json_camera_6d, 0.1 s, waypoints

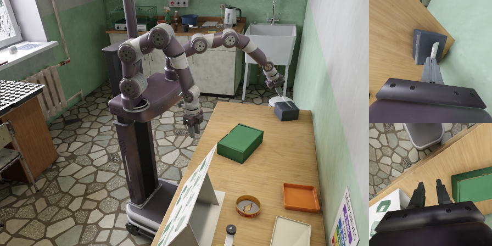R 50 51 1395, 10 81 58, 63 -50 60, 30. L 582 -175 1734, 50 71 50, 86 -49 -17, 0. Base. Camera 947, -5 -85 -52
{"right": {"position": [0.050, 0.051, 1.395], "rotation": [-0.772, -0.306, 0.556, 0.628, -0.501, 0.596], "gripper": 0.030}, "left": {"position": [0.582, -0.175, 1.734], "rotation": [-0.125, -0.516, 0.847, 0.858, -0.486, -0.169], "gripper": 0.000}, "base": [0.000, 0.000, 0.000]}

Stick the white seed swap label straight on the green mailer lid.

{"right": {"position": [0.050, 0.050, 1.395], "rotation": [-0.772, -0.306, 0.557, 0.628, -0.502, 0.595], "gripper": 0.030}, "left": {"position": [0.577, -0.214, 1.710], "rotation": [-0.139, -0.515, 0.846, 0.855, -0.493, -0.160], "gripper": 0.000}, "base": [0.000, 0.000, 0.000]}
